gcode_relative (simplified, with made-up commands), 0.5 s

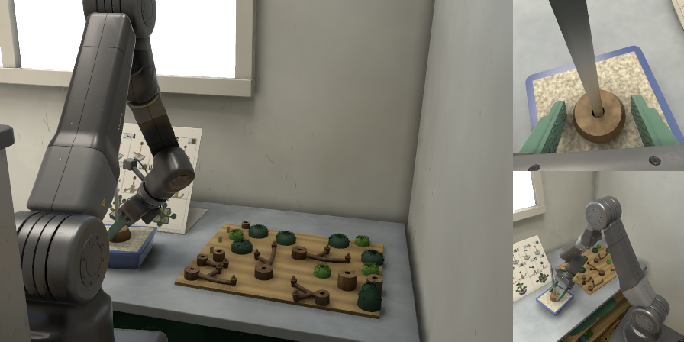R 534 80 75, 16 66 -73, 97 -24 0, 65. Base. Camera -518 -308 555, 95 5 -29, 6 -100 2

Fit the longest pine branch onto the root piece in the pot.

G91 G1 X-14.9 Y-57.8 Z20.0 A0.1 B0.1 C-4.1 S59.3
